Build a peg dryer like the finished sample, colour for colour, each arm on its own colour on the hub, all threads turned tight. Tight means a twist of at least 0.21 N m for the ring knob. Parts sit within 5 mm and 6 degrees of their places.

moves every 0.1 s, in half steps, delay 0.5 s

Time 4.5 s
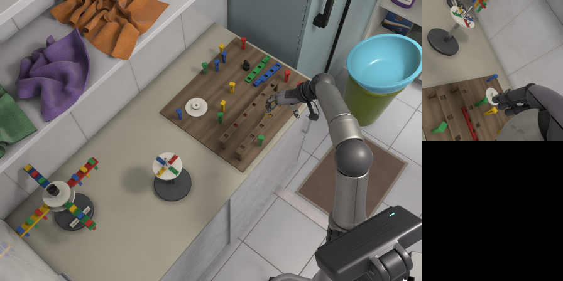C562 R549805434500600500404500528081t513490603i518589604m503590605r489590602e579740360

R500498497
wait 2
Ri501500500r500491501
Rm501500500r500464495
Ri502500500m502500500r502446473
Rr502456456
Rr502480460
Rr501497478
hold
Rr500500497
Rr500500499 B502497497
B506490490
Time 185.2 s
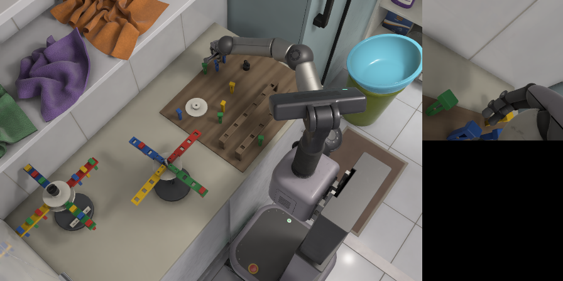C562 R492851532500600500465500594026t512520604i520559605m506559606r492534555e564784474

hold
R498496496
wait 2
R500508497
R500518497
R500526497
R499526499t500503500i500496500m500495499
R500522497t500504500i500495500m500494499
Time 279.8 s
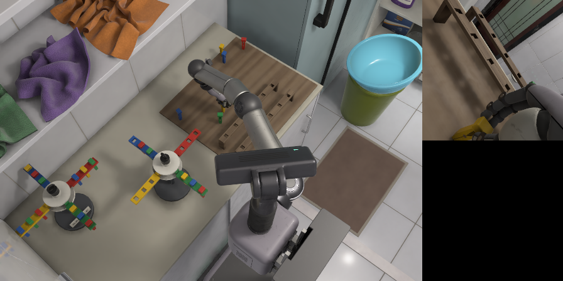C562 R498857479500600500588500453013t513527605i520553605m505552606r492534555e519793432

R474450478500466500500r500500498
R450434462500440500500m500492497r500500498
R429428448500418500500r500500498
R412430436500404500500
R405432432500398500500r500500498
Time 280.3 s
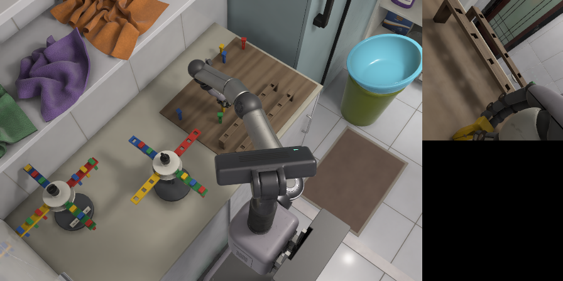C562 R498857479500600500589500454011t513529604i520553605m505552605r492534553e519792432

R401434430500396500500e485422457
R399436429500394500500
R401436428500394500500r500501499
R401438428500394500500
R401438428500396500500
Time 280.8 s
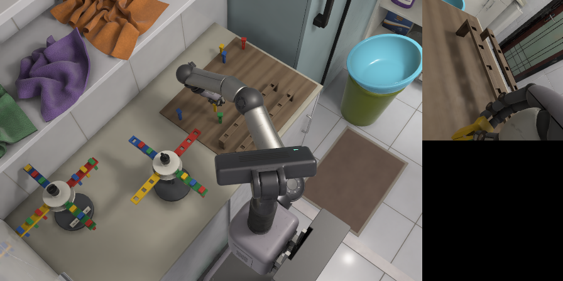C562 R487845472500600499600500497011t513529604i520553605m505552605r492534550e519777427

R401438428500396500500
R401436428501396501500r500501499
R401436428501394501500
R401436428501394501500
R401436428500394500500
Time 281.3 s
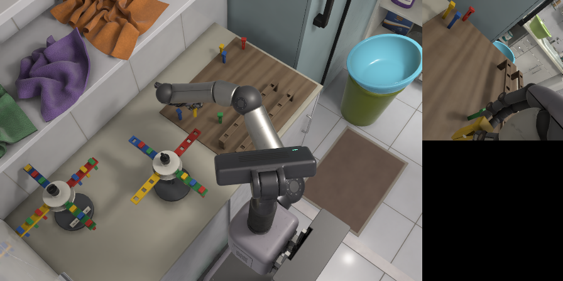C562 R468833458501600499578500562011t513529604i520553605m505552605r492535548e517765420

R399436429500394500500
R399436429500394500500
R399438429501394501500
R399440429501396501500
R402456429501396501500
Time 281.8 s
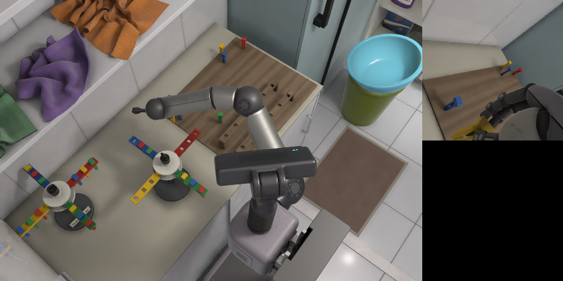C562 R449822445500600500520500598011t513529604i520553605m505552605r492536547e517758415

R408476434501402501500
R433510452500426503500
R461534472499454501500
R485536486
R495524493500492500500
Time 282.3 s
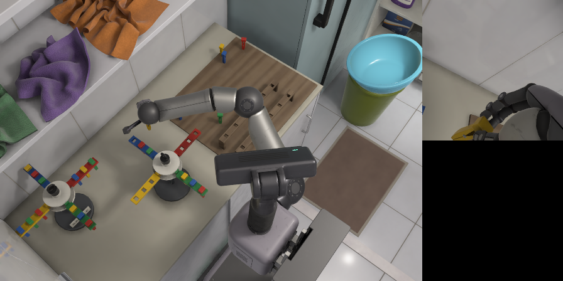C562 R429810432501600500452500588011t513529604i520553605m505552605r492536547e516759414

hold
hold
hold
R501500499
R501500499500498500500
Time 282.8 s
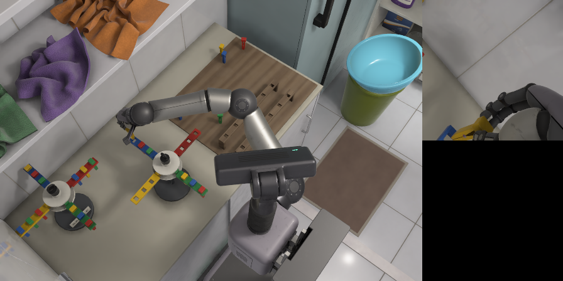C562 R419813425500600500422500562011t513529604i520553605m505552605r492536547e513764416

R504500498503492503500
R508500497506484503500
R508502497506484503500
R506504497
R503508497
R500514497
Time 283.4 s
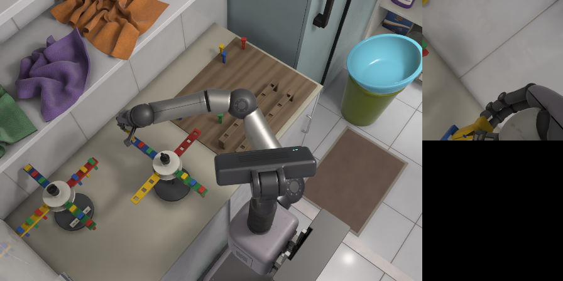C562 R419814425500600500421500561011t513529604i520553605m505552605r492536547e513764417

hold
hold
hold
hold
hold
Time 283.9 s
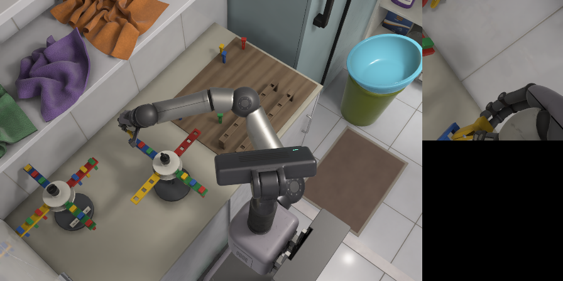C562 R420815425498600503417497555011t513529604i520553605m505552605r492536547e515764418

R501516499
R501532499
R501544499
R500548497i498492498
R500546497
R500542497
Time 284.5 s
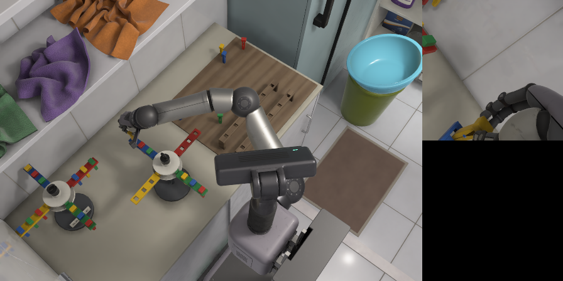C562 R420816425498600503417497555011t513529604i520553605m505552605r492536547e515765418

R500534497
R500524497t500510497i500495498m500494498
R500514497t500504499i500498499m500498499
R501508499t500499500i500501500m500501500
Rt500498500i500502500m500502500
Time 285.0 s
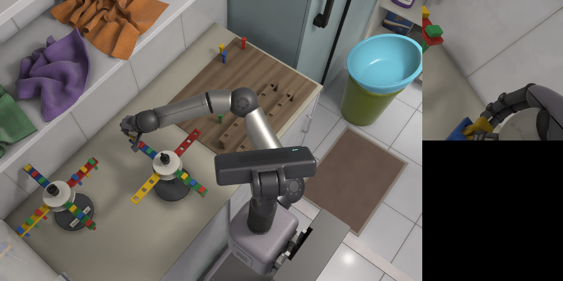C562 R420824425498600503417497555011t513528604i519553605m505551605r492536547e514767419

R501498499t500497500i500504500m500503500
R500492497t500496500i500504500m500504500
R500484497t500493500i500505500m500505500r500499504
R500470497t500493500i500502500r500498505
R500460497t500496500r500498505
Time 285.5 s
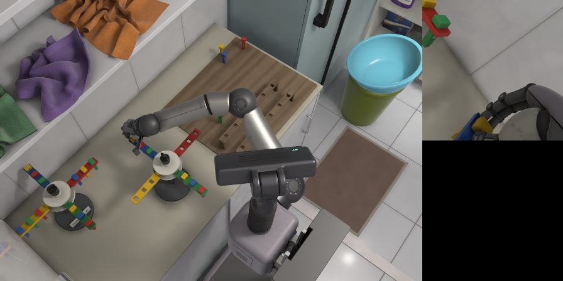C562 R420828425498600503417497555014t513527605i519554605m505553606r492536547e513768420

R500464497t500499500r500499504
Rr500500503
hold
Rr500500502
Rr500500501
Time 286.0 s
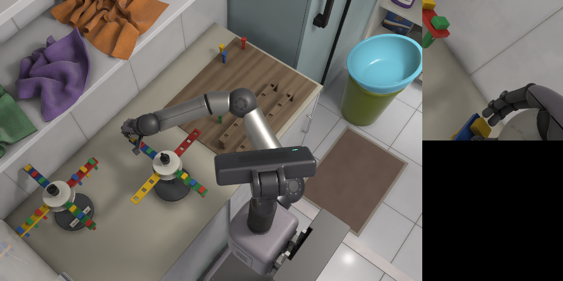C562 R420826425499600503417497555026t513520605i520559605m505558606r492534551e514767419

hold
R503498503500502500500t500497500i500503500m500503500
R514496526499514501500
R529494557494528503500
R548490593493544505500
R563488621490558507500
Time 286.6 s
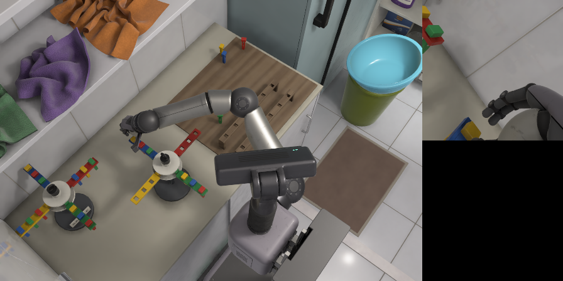C562 R420823425498600503417497555026t513520605i520559605m505559606r492534555e514766419

R574486641492568509500
R578484651491574510500
R580484655492576512500
R581484657493576513500
R581484657493576513500
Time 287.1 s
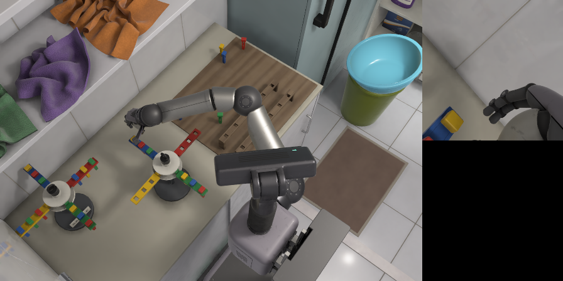C562 R425822436497600500428498570032t513517605i520562605m506562606r492534555e519766422

R583484655496576513500
R581484654498576514500
R581484651501574514500
R580486647501572514500
R574486639502568513500
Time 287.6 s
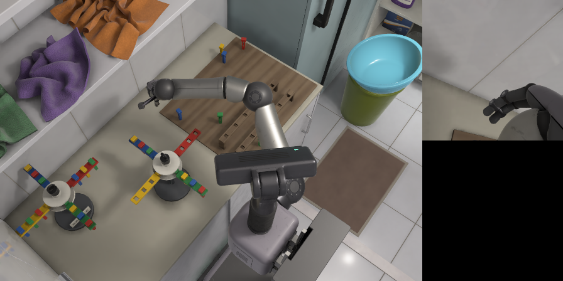C562 R440819466488599498471499596032t513517605i520562605m506562606r492534555e526768426

R564488619503560511500
R552488597503550508500
R535490562503532506500
hold
hold
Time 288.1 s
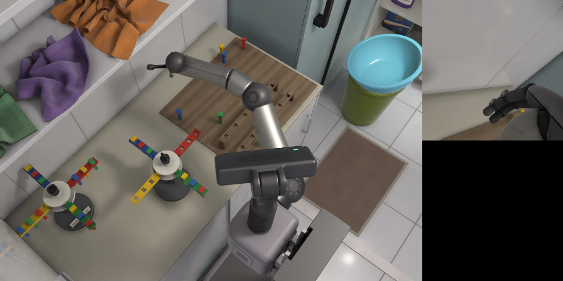C562 R455816496479598504519500598032t513517605i520562605m506562606r492534555e523774428

hold
hold
hold
B500499500
B500493500
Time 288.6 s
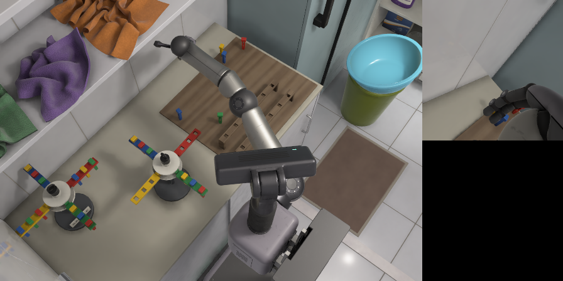C562 R462815509477597510540500592032t513517605i520562605m506562606r492534555e515781427

B500481500
B500466500
R506502505 B500453499
B499444499
B499438499
B499436499
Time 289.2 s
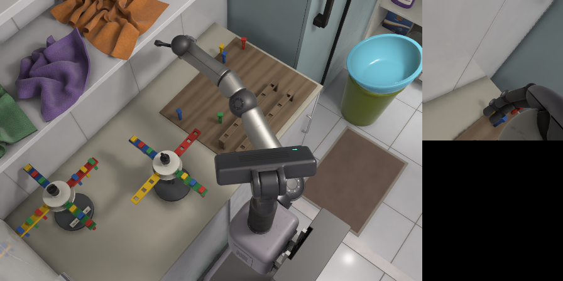C562 R463815511477597511540500592032t513517605i520562605m506562606r492534555e517781430

B500437499
B500442499
B500450500
B500461500
B500474500
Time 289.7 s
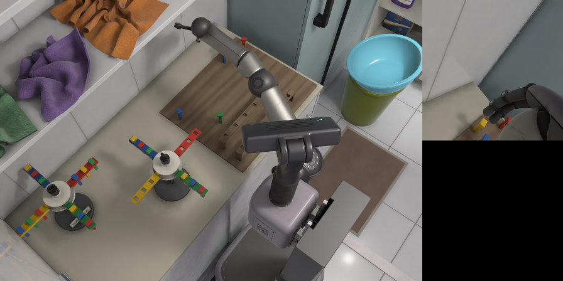C562 R483815534477597510541500591032t513517605i520562605m506562606r492534555e535781452

B500488499
hold
hold
hold
hold
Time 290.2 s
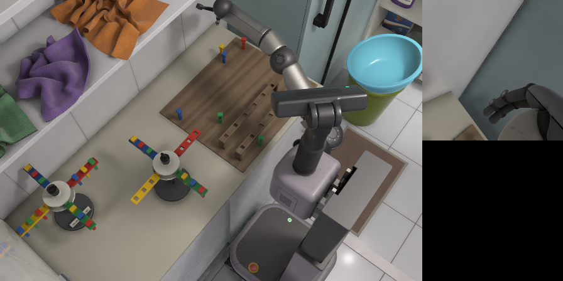C562 R498815553477597510541500591032t513517605i520562605m506562606r492534555e550781470

hold
hold
hold
R498526496
R498560496
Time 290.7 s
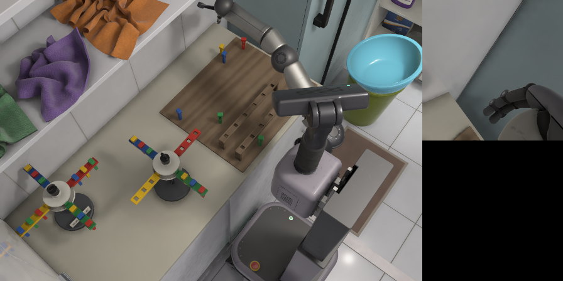C562 R498815553477597510541500591032t513517605i520562605m506562606r492534555e551781471

R498606496
R498636496
R497646494
R500640494
R498616493
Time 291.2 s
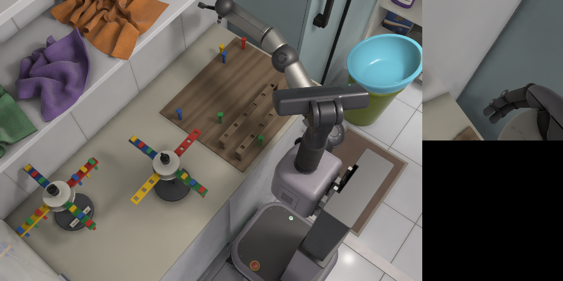C562 R498818553477597510541500591032t513517605i520562605m506562606r492534555e552782471

R500590494501500501500
R500556497
hold
R500510497
hold
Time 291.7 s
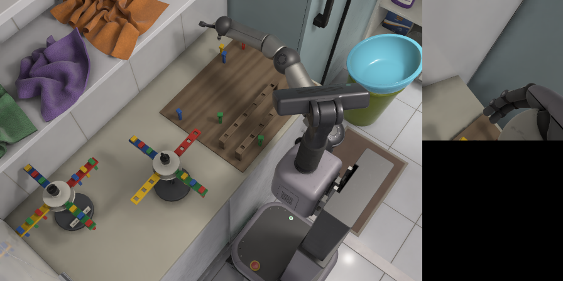C562 R498844553477597510541500591032t513517605i520562605m506562606r492534555e553790475

hold
hold
R501506499
R500516500500502500500
R500524500
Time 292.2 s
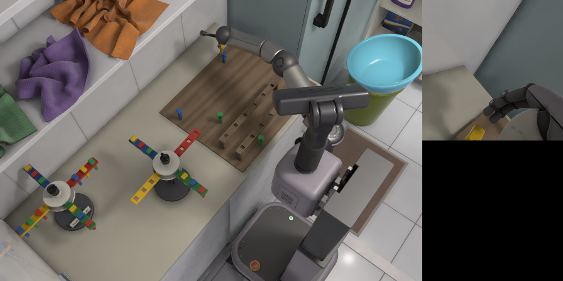C562 R498852553476597511541500591032t513517605i520562605m506562606r492534555e553793475

R499526499t500505500i500496500m500495500
R500522497t500506500m500494500
R500512497t500506500i500495500m500494500
R500506497t500505500i500495500m500494500
Rt500504500i500495500m500494500
Rt500499500i500495500m500499499
